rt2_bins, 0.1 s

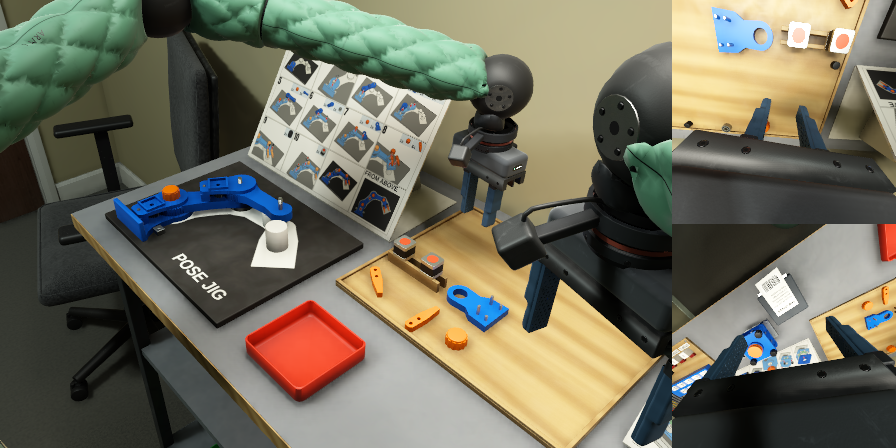R 526 -332 299, 0 0 -100, 32 95 0, 110. L 879 0 114, -1 0 -100, 16 99 0, 36. Base. Camera 160 -435 663, 56 59 -58, 73 -68 1

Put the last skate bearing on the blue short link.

0 128 128 128 128 128 128 0 141 110 128 129 127 133 171 128 128 128
